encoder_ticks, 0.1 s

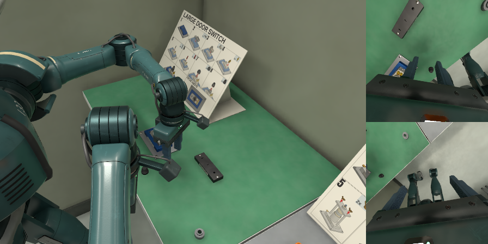R joints 88 31 -61 120 -77 115 -88, 337 -102 229, 0 0 -100, 0 -100 0, 110. L joints 85 44 -83 110 -92 95 31, 428 164 103, 0 0 -100, -57 -82 0, 44. Torso joints 379. Base. Camera 415 -424 721, 5 76 -65, 100 -6 1
3049,2397,1359,3412,1177,3360,1044,110,3019,2545,1103,3295,1005,3125,2398,44,379,0,0,2048

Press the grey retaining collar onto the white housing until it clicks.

3048,2398,1360,3412,1177,3359,1044,110,3022,2439,1101,3226,997,3125,2434,44,379,0,0,2048
